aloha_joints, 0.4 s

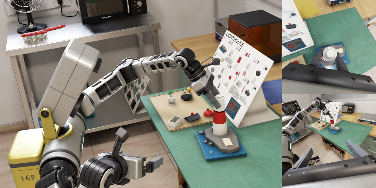R joints 28 75 33 115 -48 89 -15, 304 -285 278, 43 80 -42, 89 -46 5, 110. L joints 107 36 -83 76 -92 76 19, 612 166 165, 53 -22 -82, -39 -92 0, 40. Torso joints 223. Base. Camera 334 -1180 927, 0 89 -46, 99 -5 -10
[1.866, 0.631, -1.447, 1.334, -1.602, 1.333, 0.331, 0.36, 0.497, 1.309, 0.579, 2.007, -0.829, 1.550, -0.263, 1.00, 0.223, 0.000, 0.000, 0.000]

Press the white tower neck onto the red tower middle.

[1.852, 0.640, -1.451, 1.351, -1.611, 1.319, 0.338, 0.27, 0.497, 1.309, 0.578, 2.006, -0.829, 1.549, -0.263, 1.00, 0.223, 0.000, 0.000, 0.000]
